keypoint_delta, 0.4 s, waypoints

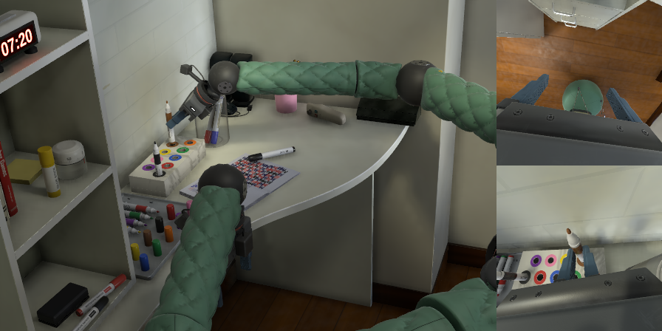R -268 898 1881, -75 64 17, 22 0 98, 15. L -93 903 1169, 0 100 0, 45 0 90, 110. Base. Camera 1768, -3 49 87, 100 7 0

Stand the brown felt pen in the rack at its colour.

R499509499505502516499502487 L500500500 B500500500
